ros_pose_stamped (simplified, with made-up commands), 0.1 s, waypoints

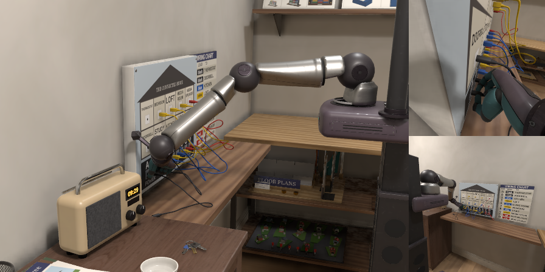R 709 146 97, 50 -17 -85, -8 -99 15, 0, tips 14 36 105, 18 56 108, 7 46 63, -10 43 55, -22 42 50. Base. Camera 32 1565 624, 31 -92 -24, -95 -32 1
pose: {position: {x: 0.7091, y: 0.1464, z: 0.0968}, orientation: {x: 0.962, y: -0.021, z: 0.260, w: 0.082}}
gripper: {position: 0.0000}
thumb: {thumb_x: 0.0135, thumb_y: 0.0361, thumb_z: 0.1054}
index: {index_x: 0.0184, index_y: 0.0563, index_z: 0.1085}
middle: {middle_x: 0.0067, middle_y: 0.0456, middle_z: 0.0626}
ring: {ring_x: -0.0102, ring_y: 0.0434, ring_z: 0.0554}
little: {little_x: -0.0220, little_y: 0.0423, little_z: 0.0502}
base: {forward: 0.0000, left: 0.0000, turn_left: 0.000}

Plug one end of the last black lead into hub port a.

pose: {position: {x: 0.7168, y: 0.1456, z: 0.1000}, orientation: {x: 0.962, y: -0.023, z: 0.260, w: 0.083}}
gripper: {position: 0.0006}
thumb: {thumb_x: 0.0206, thumb_y: 0.0555, thumb_z: 0.0930}
index: {index_x: 0.0233, index_y: 0.0369, index_z: 0.0944}
middle: {middle_x: 0.0067, middle_y: 0.0456, middle_z: 0.0627}
ring: {ring_x: -0.0103, ring_y: 0.0436, ring_z: 0.0550}
little: {little_x: -0.0212, little_y: 0.0413, little_z: 0.0511}
base: {forward: -0.0006, left: -0.0003, turn_left: 0.000}
